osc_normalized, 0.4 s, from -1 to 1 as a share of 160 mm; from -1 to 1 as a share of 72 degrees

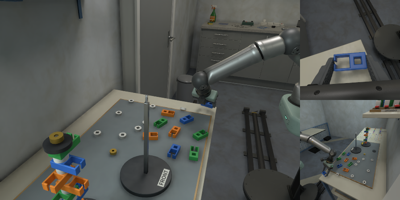R 526 189 44, -18 -61 -77, -96 27 0, 61. Base. Camera 504 1207 566, 28 -84 -46, -95 -32 2

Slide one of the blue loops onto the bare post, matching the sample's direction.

[0.110, 0.073, 0.343, -0.002, -0.005, 0.207, 0.07, 0.000, 0.000, 0.000]
